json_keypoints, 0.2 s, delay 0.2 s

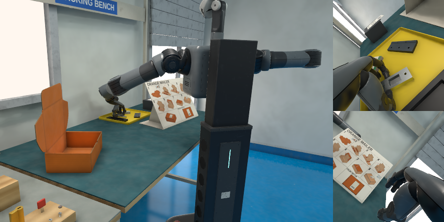R 397 -269 1062, 29 30 -91, 65 64 42, 52, tips 17 12 124, 27 81 124, 6 81 125, -13 40 67. L 576 417 822, 0 -1 -100, -69 73 0, 11, tips 16 -26 107, 26 -65 108, 6 -44 67, -13 -40 59. Base. Camera -1120 600 1299, 93 -28 -24, -28 -96 4
{"right": {"points": [361.8, -305.4, 1170.5, 373.3, -292.1, 1046.5, 420.0, -246.1, 1076.7], "thumb": [16.6, 12.3, 123.8], "index": [26.7, 81.1, 124.4], "middle": [5.6, 80.9, 124.7], "ring": [-13.1, 40.4, 66.6]}, "left": {"points": [575.9, 418.1, 942.4, 565.0, 428.7, 822.4, 586.5, 405.9, 822.5], "thumb": [16.4, -26.4, 107.0], "index": [25.6, -64.8, 108.5], "middle": [5.6, -43.8, 67.2], "ring": [-13.3, -40.2, 59.2]}, "base": [0.0, 0.0, 0.000]}

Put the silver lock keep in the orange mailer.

{"right": {"points": [363.0, -304.8, 1170.3, 374.4, -291.5, 1046.3, 421.0, -245.5, 1076.5], "thumb": [16.7, 12.0, 123.8], "index": [26.9, 80.4, 124.6], "middle": [5.6, 80.4, 124.8], "ring": [-13.1, 40.4, 66.7]}, "left": {"points": [568.2, 421.7, 1002.9, 560.8, 427.9, 882.9, 574.6, 413.4, 882.9], "thumb": [18.4, -35.9, 103.7], "index": [24.6, -52.6, 102.9], "middle": [5.6, -44.8, 64.0], "ring": [-13.2, -41.2, 57.8]}, "base": [-0.1, 0.0, 0.000]}
